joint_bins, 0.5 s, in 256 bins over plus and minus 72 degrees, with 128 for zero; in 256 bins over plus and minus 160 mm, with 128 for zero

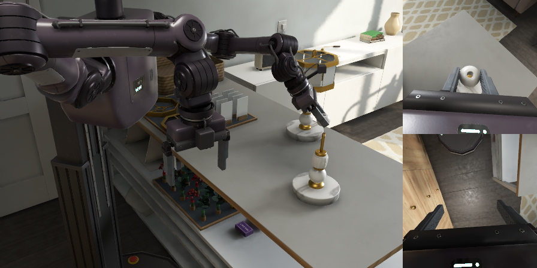R joints 159 55 -142 125 -78 33 -169, 384 -279 1120, 0 0 -100, 69 72 0, 110. L joints 57 53 -51 101 -69 -44 -59, 625 266 1016, 64 7 -76, 11 -99 0, 40. Torso joints 766. Base. Camera 614 -947 1594, -27 83 -48, 95 31 -1

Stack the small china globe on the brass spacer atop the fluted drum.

128 128 128 128 128 128 128 255 127 125 126 124 134 129 122 3 128 128 128 128
